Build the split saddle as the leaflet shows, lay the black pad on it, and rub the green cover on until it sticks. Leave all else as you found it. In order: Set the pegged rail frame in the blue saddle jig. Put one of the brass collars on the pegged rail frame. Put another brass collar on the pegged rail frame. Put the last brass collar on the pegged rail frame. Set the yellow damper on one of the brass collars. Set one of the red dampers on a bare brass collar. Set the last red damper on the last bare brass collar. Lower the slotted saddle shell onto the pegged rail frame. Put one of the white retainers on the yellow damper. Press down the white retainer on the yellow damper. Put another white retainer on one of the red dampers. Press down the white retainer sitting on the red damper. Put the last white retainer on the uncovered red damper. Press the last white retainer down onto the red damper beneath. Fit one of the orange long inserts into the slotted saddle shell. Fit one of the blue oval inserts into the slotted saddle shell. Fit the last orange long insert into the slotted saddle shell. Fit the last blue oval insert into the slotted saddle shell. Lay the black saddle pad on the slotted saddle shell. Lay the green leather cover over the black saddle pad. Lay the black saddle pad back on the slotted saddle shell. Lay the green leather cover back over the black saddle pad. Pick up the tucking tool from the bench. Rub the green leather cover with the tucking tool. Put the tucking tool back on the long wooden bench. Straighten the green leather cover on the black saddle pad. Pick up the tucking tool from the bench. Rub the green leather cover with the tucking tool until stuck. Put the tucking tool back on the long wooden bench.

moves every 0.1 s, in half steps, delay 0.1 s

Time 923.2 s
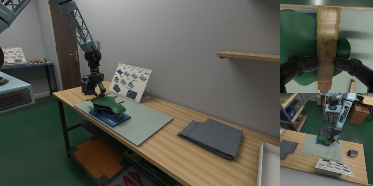C521 R431599486509599491426513566026t500474657i530616664m500523661r470627655e384430455

Ri500504497
R501508498
hold
Ri500503497
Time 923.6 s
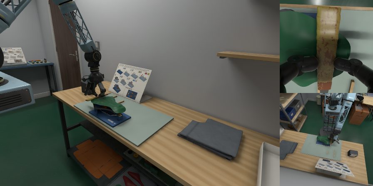C521 R431600486509599492426512566026t500474657i530619662m500523660r470627655e384430455

Ri500503497
R504506498i500503497
R505506496
R506506494
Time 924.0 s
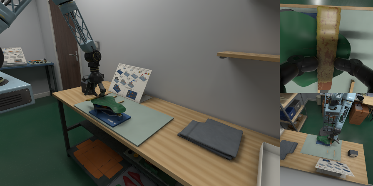C521 R432600486509599492426512566026t500474657i530618663m500523660r470627655e384429455

R510506492
R512506489
R512506489
R508506491500500500500
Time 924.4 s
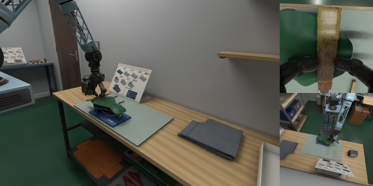C521 R433600485509599492425512566026t500475657i530618663m500524660r470627655e385429454

hold
hold
hold
R503500495
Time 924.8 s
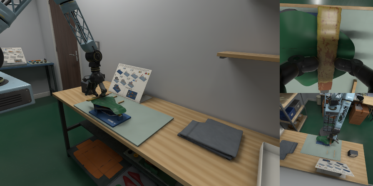C521 R433599485509599492425512566026t500475657i530618663m500524660r470627655e386429454

R502492497
R496486502498500499500
R486482510498500496500
R473484523496500495500
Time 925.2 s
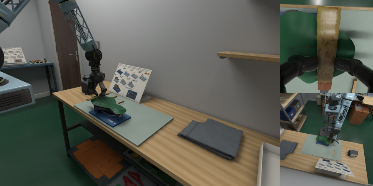C521 R432597486510599491426513566026t500474658i530618663m500523660r470627655e383428453

R464488531494500494500e431508523
R461494535493500493500e425514528
R462498533494500491500e436516526
R474504522
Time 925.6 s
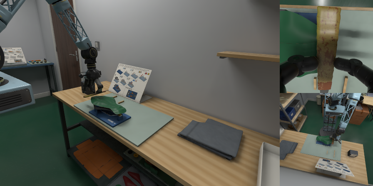C521 R424595493515598487427520565026t500474658i530618663m500523661r470627655e369430458

R485506512
hold
hold
hold
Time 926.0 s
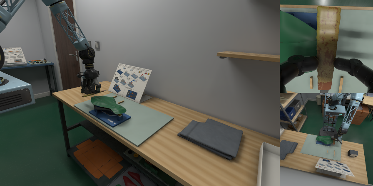C521 R422596494516598487427520565026t500474658i530618663m500523661r470627655e367431460

R500512500
R500524500
R500528500
R501526498
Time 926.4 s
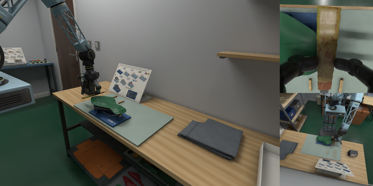C521 R422600494515598487427520565026t500474658i530618663m500523661r470627655e368434462

R505520496500500500500
R506516494
R508510495
R509504494
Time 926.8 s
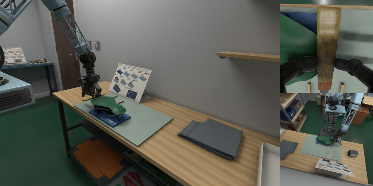C521 R423604494515598486427521565026t500475657i530618663m500523661r470627655e370436464

R510502492
R509502489
hold
hold
